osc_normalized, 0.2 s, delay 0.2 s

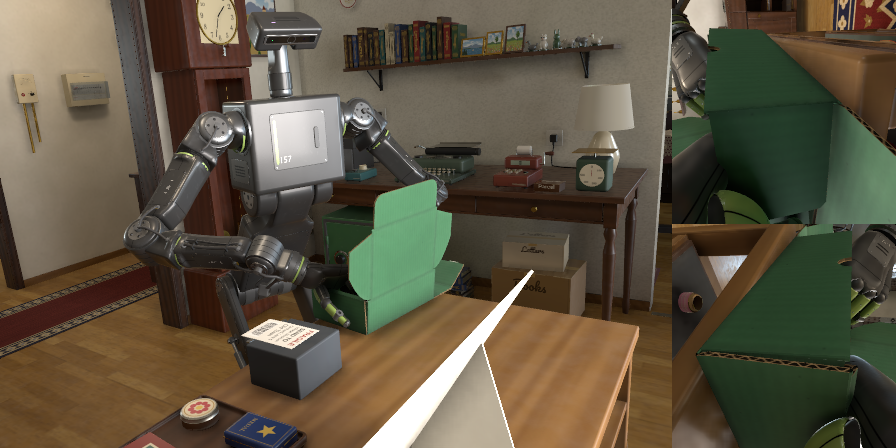R 513 -137 27, 73 18 -66, -20 98 5, 22, tips 10 11 124, 20 48 121, 6 47 119, -13 47 115, -25 51 105. L 469 62 26, 78 7 -62, -10 99 -2, 0, tips 15 -38 123, 21 -50 125, 4 -50 124, -12 -48 122, -28 -48 109. Base. Camera 1386 -717 490, -82 52 -25, 55 83 -7

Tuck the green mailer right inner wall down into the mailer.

[0.001, -0.004, -0.031, -0.011, 0.024, 0.004, 0.55, 0.000, 0.000, 0.000, 0.000, 0.000, 0.000, 0.000, 0.000, 0.000, -0.002, -0.009, -0.003, 0.000, 0.000, 0.000, 0.003, 0.006, -0.028, 0.008, -0.009, -0.010, 0.99, 0.000, 0.000, 0.000, 0.000, 0.000, 0.000, 0.000, 0.000, 0.000, 0.000, 0.000, 0.000, 0.000, 0.000, 0.000, 0.000, 0.000, 0.000]
